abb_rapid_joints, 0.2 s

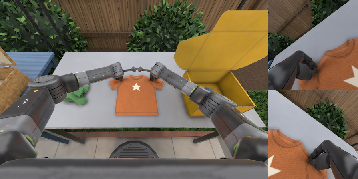R joints 51 22 -64 74 21 -66 61, 594 -132 17, 1 0 -100, 99 -16 1, 0, tips 14 38 125, 22 49 125, 4 50 126, -12 47 122, -28 49 109. L joints 66 21 -90 72 33 -62 78, 591 101 17, 0 0 -100, -98 -17 0, 0, tips 15 -38 125, 22 -53 126, 2 -48 125, -12 -47 122, -28 -49 109. Torso joints 330. Base. Head 0 54. Camera 73 0 631, 57 0 -82, 0 -100 0
T_ROB_R: MoveAbsJ [51.4,22.0,-64.3,73.9,20.8,-66.4,61.5], vmax, fine, tool0;
T_ROB_R: g_MoveTo 0.0;
T_ROB_R: Set_thumb [14.5,37.6,124.6];
T_ROB_R: Set_index [21.7,49.0,125.2];
T_ROB_R: Set_middle [4.5,49.8,125.7];
T_ROB_R: Set_ring [-12.4,47.0,122.0];
T_ROB_R: Set_little [-27.5,49.3,109.2];
T_ROB_L: MoveAbsJ [66.0,20.8,-89.8,72.0,32.6,-62.4,78.0], vmax, fine, tool0;
T_ROB_L: g_MoveTo 0.0;
T_ROB_L: Set_thumb [15.4,-37.9,124.8];
T_ROB_L: Set_index [21.7,-52.7,125.9];
T_ROB_L: Set_middle [1.9,-48.4,125.4];
T_ROB_L: Set_ring [-12.4,-46.8,122.0];
T_ROB_L: Set_little [-27.8,-48.8,109.3];
Set_torso [330.3];
Set_base [0.0,0.0,0.0];
Set_head [0.1,54.4];

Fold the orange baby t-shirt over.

T_ROB_R: MoveAbsJ [52.0,22.6,-63.9,75.7,21.4,-68.2,61.3], vmax, fine, tool0;
T_ROB_R: Set_thumb [19.2,70.9,108.1];
T_ROB_R: Set_index [18.6,31.0,116.5];
T_ROB_R: Set_middle [4.9,40.8,119.9];
T_ROB_R: Set_little [-27.5,49.2,109.2];
T_ROB_L: MoveAbsJ [67.7,21.7,-90.8,73.8,33.8,-63.3,78.6], vmax, fine, tool0;
T_ROB_L: Set_thumb [19.8,-72.1,107.3];
T_ROB_L: Set_index [19.1,-33.3,116.8];
T_ROB_L: Set_middle [4.7,-39.1,120.0];
T_ROB_L: Set_ring [-12.4,-47.5,121.9];
T_ROB_L: Set_little [-27.7,-48.7,109.3];
Set_base [0.2,0.0,0.0];
Set_head [0.1,54.3];
